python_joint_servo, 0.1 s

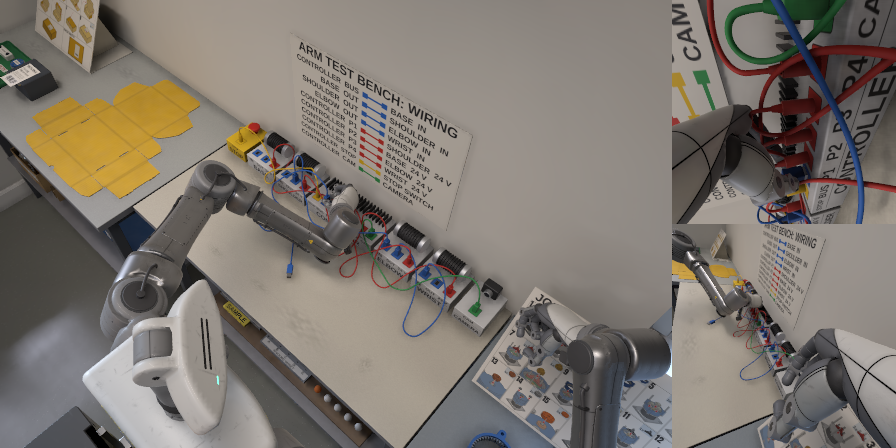R joints 46 68 -5 106 110 -93 6, 560 -332 1122, -25 23 -94, 68 74 1, 10, tips 17 32 122, 18 70 124, 6 47 80, -11 43 71. L joints 69 47 -93 96 18 -96 57, 724 327 877, 6 84 -54, -100 4 -5, 3, tips 16 -36 135, 17 -61 136, 7 -49 67, -11 -46 60. Torso joints 674. Base. Camera 1 -364 2058, 45 41 -79, 68 -73 0
right.servo_j([0.796, 1.190, -0.089, 1.851, 1.917, -1.628, 0.112])
right.gripper.move(0.010)
right.move_thumb(0.017, 0.032, 0.122)
right.move_index(0.018, 0.070, 0.124)
right.move_middle(0.006, 0.047, 0.080)
right.move_ring(-0.011, 0.043, 0.071)
left.servo_j([1.205, 0.828, -1.630, 1.668, 0.310, -1.672, 0.994])
left.gripper.move(0.003)
left.move_thumb(0.016, -0.036, 0.135)
left.move_index(0.017, -0.061, 0.136)
left.move_middle(0.007, -0.049, 0.067)
left.move_ring(-0.011, -0.046, 0.060)
torso.move(0.674)
base.move(0.000, 0.000, 0.000)

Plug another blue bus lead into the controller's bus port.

right.servo_j([0.804, 1.186, -0.095, 1.846, 1.914, -1.631, 0.112])
right.move_index(0.018, 0.069, 0.124)
right.move_middle(0.006, 0.047, 0.081)
left.servo_j([1.190, 0.821, -1.640, 1.654, 0.303, -1.659, 1.004])
left.gripper.move(0.000)
left.move_thumb(0.021, -0.075, 0.117)
left.move_index(0.025, -0.022, 0.115)
left.move_middle(0.007, -0.048, 0.068)
torso.move(0.673)
